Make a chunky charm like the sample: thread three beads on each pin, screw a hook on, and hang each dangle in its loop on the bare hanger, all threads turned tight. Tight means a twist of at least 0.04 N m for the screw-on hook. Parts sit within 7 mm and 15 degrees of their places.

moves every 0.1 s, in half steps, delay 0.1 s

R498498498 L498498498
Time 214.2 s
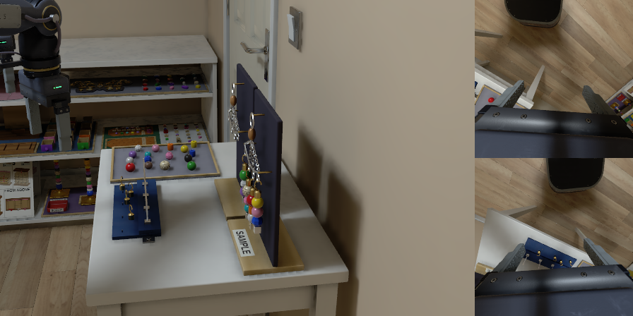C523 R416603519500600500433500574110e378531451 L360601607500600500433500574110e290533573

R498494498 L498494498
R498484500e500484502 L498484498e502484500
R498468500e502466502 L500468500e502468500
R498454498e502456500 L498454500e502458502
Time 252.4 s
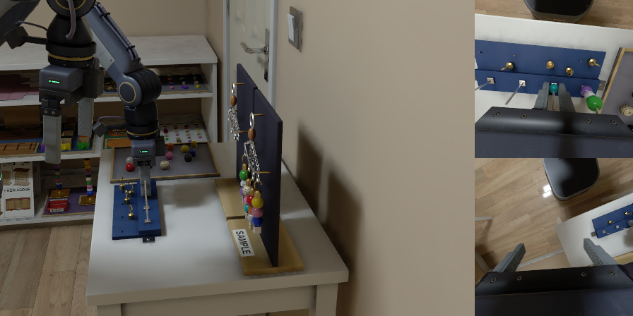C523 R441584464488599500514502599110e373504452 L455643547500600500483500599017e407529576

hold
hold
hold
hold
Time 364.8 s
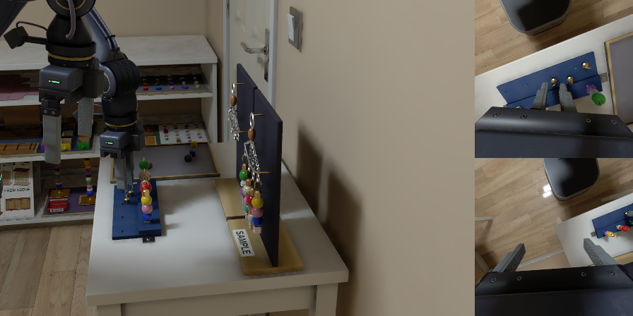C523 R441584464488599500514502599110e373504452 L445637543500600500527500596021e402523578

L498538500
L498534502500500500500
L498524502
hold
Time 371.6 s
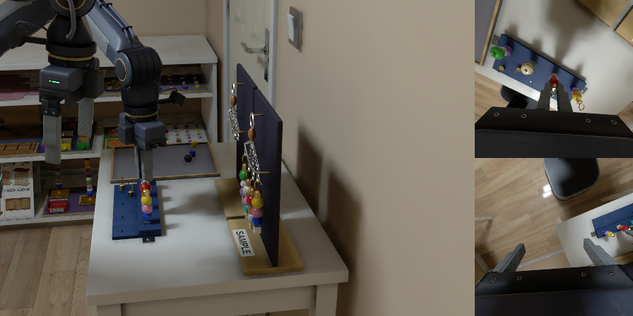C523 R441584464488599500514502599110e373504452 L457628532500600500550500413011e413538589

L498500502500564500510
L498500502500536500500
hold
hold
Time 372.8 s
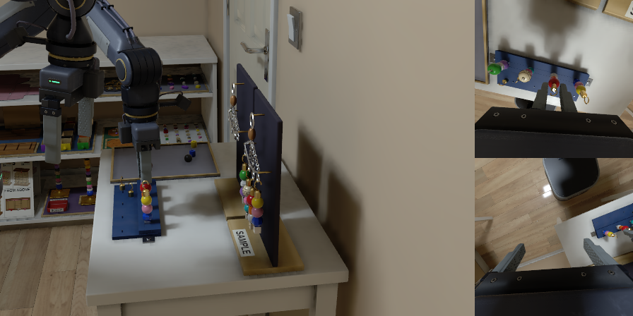C523 R441584464488599500514502599110e373504452 L457628532500600500542500409021e414540590

L498498502500390498500
L498498502500392500500
L500498502500390500500
L498498500500392500500e491488479
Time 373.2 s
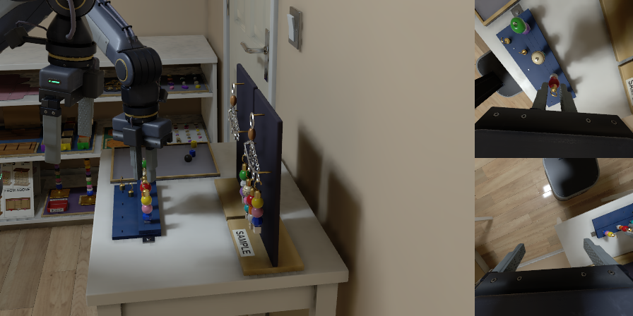C523 R441584464488599500514502599110e373504452 L457628532500600500595500468021e411535585

L496498500500392500500
L498498502500390500500
L498498502500390500500
L498498502500390500500
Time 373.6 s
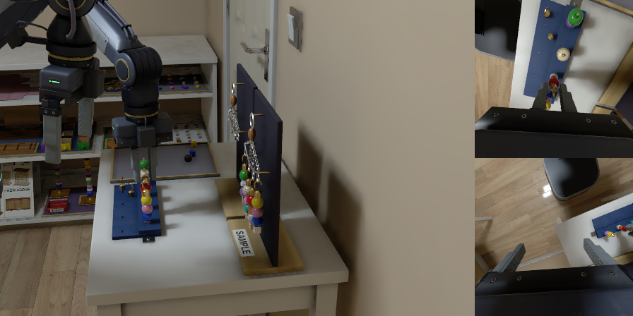C523 R441584464488599500514502599110e373504452 L457628532500600500589500545021e409531580

L498498502500390500500
L498498502500390500500
L498498500500390500500
L498498500500390500500
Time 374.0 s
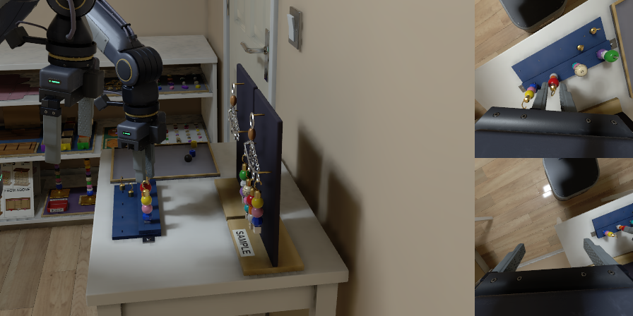C523 R441584464488599500514502599110e373504452 L457628532500600500529501596021e406528574

L498498502500392500500
L498498502500392500500
L498498502502392500500
L498498502502390500500
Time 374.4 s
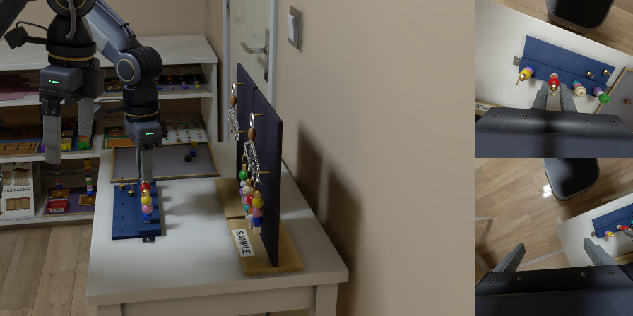C523 R441584464488599500514502599110e373504452 L457628532500600499451500587021e403525567

L498498502500390498500e490494471
L498500502500392498500
L498500502500390500500
L498498500500392500500
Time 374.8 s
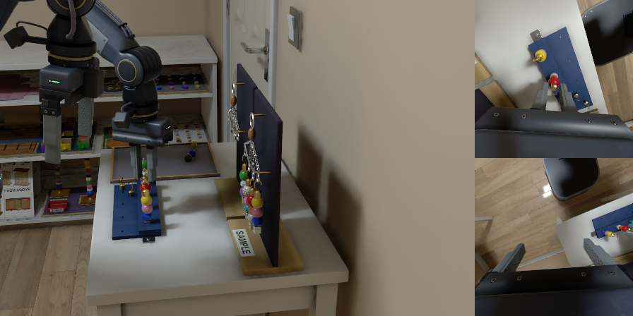C523 R441584464488599500514502599110e373504452 L457628532500600500403500524021e400524560

L498498500500396498500
L498498502500416498500
L498498502500438500500
L498498502500466500500
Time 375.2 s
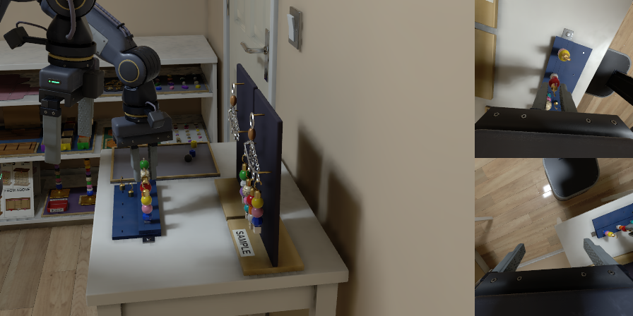C523 R441584464488599500514502599110e373504452 L457628532500600500410500457021e397524552

hold
hold
L498498502500500500479
hold
hold
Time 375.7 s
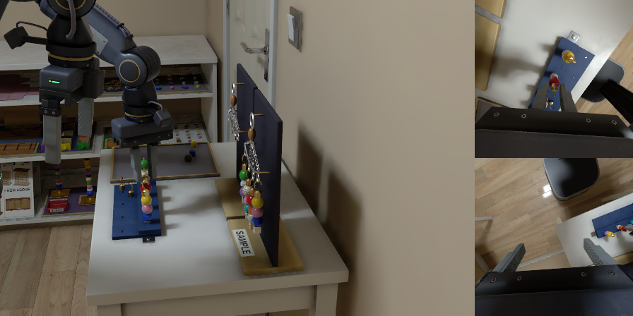C523 R441584464488599500514502599110e373504452 L457628532500600500414500448021e396524551

hold
hold
hold
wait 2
L498500502500522500500
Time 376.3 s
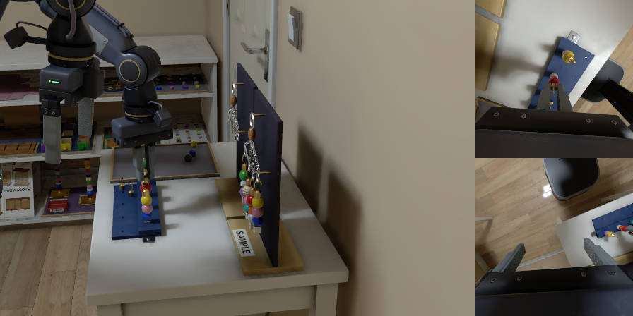C523 R441584464488599500514502599110e373504452 L458628532500600500414500448011e396524551

L498500502500550500500
L498500502500578500500
L498500502500598500500
L498500502498606502500
